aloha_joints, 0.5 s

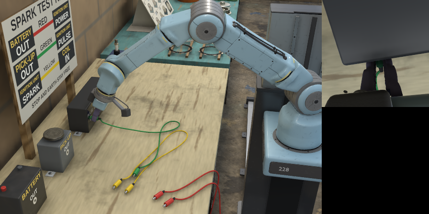R joints 72 49 -16 82 9 32 -12, 153 -673 903, 0 -41 -91, -100 0 1, 11. Torso joints 504. Base. Camera 1264 -220 1619, -85 -17 -50, -20 98 -1
[1.252, 0.858, -0.279, 1.427, 0.156, 0.552, -0.205, 0.16, 0.504, 0.000, 0.000, 0.000]

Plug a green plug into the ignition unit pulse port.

[1.246, 0.853, -0.287, 1.431, 0.153, 0.562, -0.200, 0.38, 0.504, 0.000, 0.000, 0.000]
